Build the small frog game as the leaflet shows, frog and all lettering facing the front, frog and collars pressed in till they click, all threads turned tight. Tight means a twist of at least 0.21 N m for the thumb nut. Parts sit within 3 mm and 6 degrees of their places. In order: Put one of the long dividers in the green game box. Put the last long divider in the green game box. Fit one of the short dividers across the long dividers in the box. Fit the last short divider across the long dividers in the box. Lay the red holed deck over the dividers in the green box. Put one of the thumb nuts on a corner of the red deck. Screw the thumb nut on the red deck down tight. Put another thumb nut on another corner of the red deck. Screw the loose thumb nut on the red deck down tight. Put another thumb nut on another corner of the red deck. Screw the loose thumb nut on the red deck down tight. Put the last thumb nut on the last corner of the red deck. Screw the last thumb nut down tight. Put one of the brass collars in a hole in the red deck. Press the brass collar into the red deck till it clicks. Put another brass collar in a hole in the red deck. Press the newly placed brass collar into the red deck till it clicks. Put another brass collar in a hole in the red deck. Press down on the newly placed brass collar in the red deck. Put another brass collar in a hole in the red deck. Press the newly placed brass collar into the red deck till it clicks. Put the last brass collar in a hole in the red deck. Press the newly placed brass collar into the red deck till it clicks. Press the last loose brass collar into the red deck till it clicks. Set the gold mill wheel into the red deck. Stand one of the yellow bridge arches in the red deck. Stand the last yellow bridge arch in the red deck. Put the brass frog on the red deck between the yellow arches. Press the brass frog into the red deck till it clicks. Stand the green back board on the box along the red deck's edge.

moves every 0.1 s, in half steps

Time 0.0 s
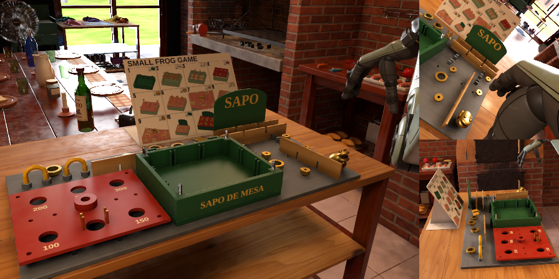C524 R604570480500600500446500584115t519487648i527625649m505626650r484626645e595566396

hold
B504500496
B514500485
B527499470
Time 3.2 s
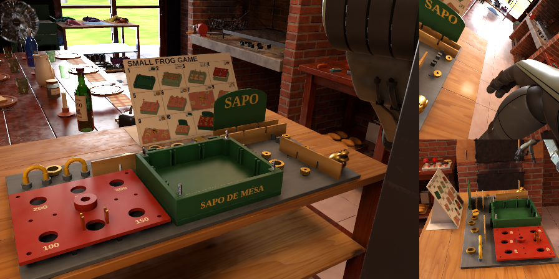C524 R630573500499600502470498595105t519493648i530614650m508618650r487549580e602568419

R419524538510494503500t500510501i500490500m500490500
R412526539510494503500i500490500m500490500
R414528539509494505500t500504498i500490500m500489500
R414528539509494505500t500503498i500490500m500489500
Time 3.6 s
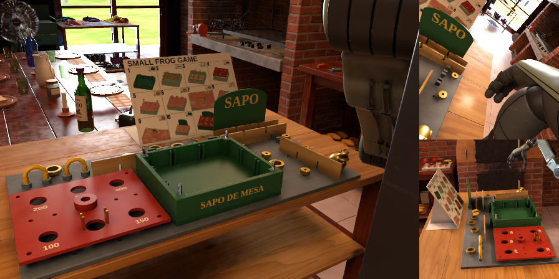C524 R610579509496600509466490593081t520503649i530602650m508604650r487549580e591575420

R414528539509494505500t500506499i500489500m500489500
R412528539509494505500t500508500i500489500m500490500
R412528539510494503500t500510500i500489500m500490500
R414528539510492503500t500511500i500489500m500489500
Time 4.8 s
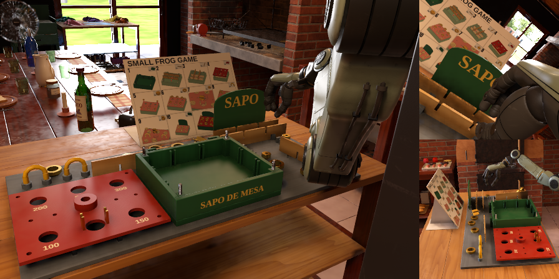C524 R552597537483595528454467583015t520537648i530571649m508572649r487549579e563585420

R423532536510494503500t499503500
R446544525508496501500t500509498i499497499m500497499r500500499
R472552513t502522493i498490496m499490495r500500497
R492548503502500502500t500499500i500502500m500502500r500500501
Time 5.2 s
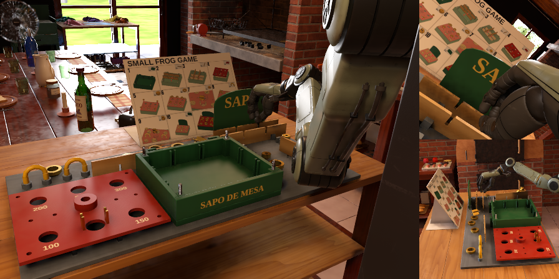C524 R541607542482593531453464580000t521551645i530566647m508566647r487548578e558586420

R500532500t499491503r500500502
R502518498
hold
Rt500499500
hold
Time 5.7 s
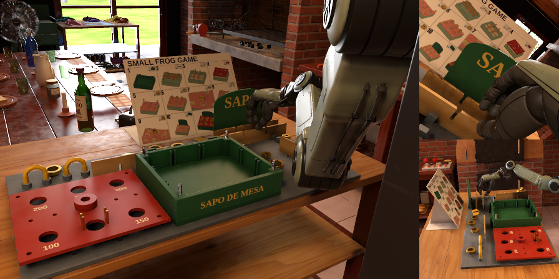C524 R541611542481593532453463580016t520539649i531574650m508574649r487548580e558587419

R502504500
R502520502
R501536504498500498500
R499538504
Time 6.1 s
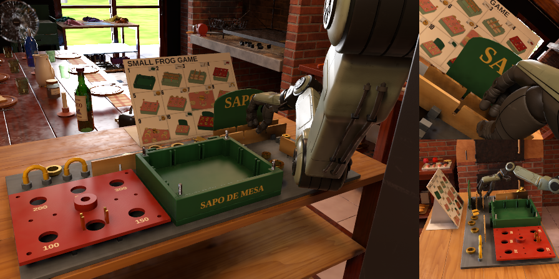C524 R542614542481593531453464580016t520538648i531574650m508574649r487548580e558587419

R500530502
R500516498
hold
hold
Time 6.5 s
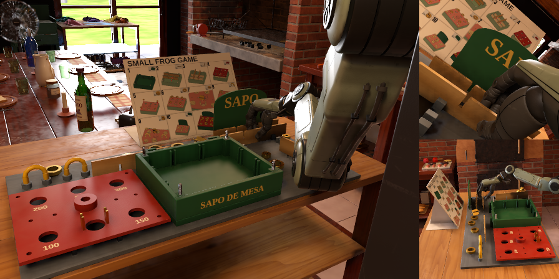C524 R542619542482593531453464580016t520538648i531574650m508574649r487548580e558587418

hold
Rt500501500i500499500m500499500
Rt500504500i500496500m500496500
hold
Rt500504500i500496500m500496500
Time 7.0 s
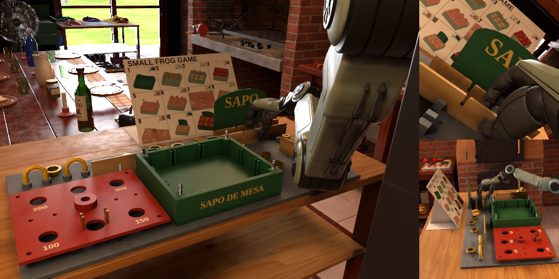C524 R542619542482593531453464581009t520542648i531570650m508570649r487548580e558587418

Rt500504500i500496500m500496500
Rt500504500i500495500m500496500
Rt500504500i500495500m500495500
Rt500504499i499498499m500498499
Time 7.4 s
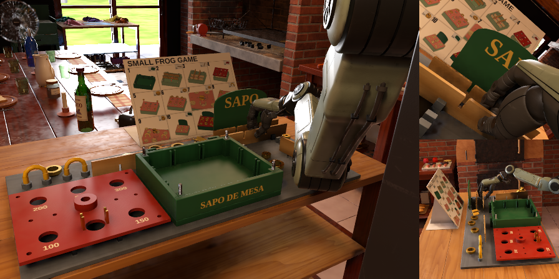C524 R542619542482593531453464581004t520544649i531567651m508567650r487548580e558587418

Rt501512495i498495497m499495497r500500497
Rt502520492i498492496m499492495r500500496
Rt502520492i498491496
Ri498491497m500491496r500500496
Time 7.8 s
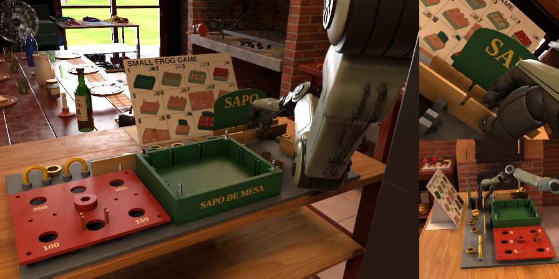C524 R542619542482593531453464581001t520546648i530566649m508567649r487548576e558587418

hold
Rr500500497
Rr500501497
hold
Rr500501497
hold
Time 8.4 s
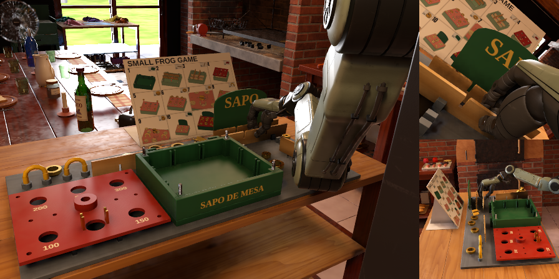C524 R542619542482593531453464581001t520546648i530566650m509566649r487549570e558587418

R498498502r500501497
hold
hold
R500496500r500502499
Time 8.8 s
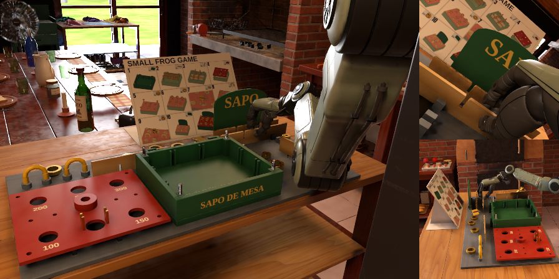C524 R542619542482593531453464581001t520546648i530566650m509566649r487550568e558587418

R500484500
R500470500
R500460500
R498458500
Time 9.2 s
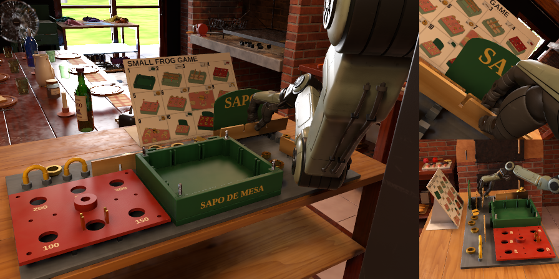C524 R542612542482593531453464580001t520546648i530566650m509566649r487552567e558587419

R500466500
R500476500
R500486500
hold
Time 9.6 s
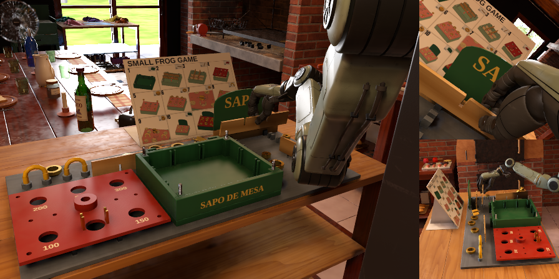C524 R542607542482593531453464581001t520546648i530566650m509566649r487552567e558586420

hold
R500498500
R500490500e500490500
R500474500e500474500
R500458500e500462500
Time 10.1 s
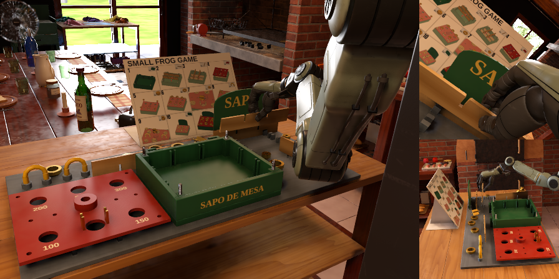C524 R542605542482593531453464581001t520546648i530566650m509566649r487552567e558583420

R500450498e500458500
R500450498e500458500
R500456500e500458500
R500462500e500460500
